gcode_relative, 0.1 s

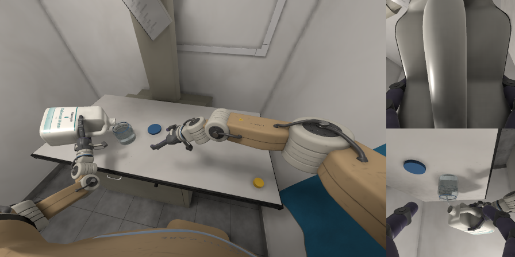R 423 229 1030, 24 75 -62, -95 31 0, 92, tips 0 -55 146, 0 54 147. L 437 642 1008, 81 53 24, 6 34 -94, 111, tips 0 68 145, 0 -59 148. Camera 96 21 1473, 67 13 -73, 19 -98 0

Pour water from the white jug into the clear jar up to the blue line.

T1 G91 G1 X0.0 Y0.0 Z0.0 A0.0 B0.0 C0.0 S92.3
T2 G91 G1 X0.0 Y0.0 Z0.0 A0.2 B0.1 C0.0 S96.3
